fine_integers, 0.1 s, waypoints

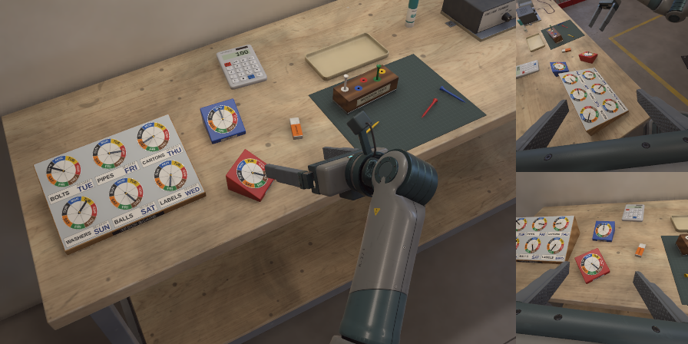R 737 -336 986, 44 70 -56, 73 -64 -23, 120. L 554 182 1137, 25 -71 -66, -94 -34 1, 128. Camera 152 -497 1685, 59 25 -77, 32 -95 -7
73662,-33566,98588,-22122,-8410,-10008,12000,55398,18187,113668,20461,-14308,9118,12800

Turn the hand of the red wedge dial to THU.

73713,-33583,98722,-22113,-8333,-10002,12775,55481,18261,113610,20455,-14312,9124,12800
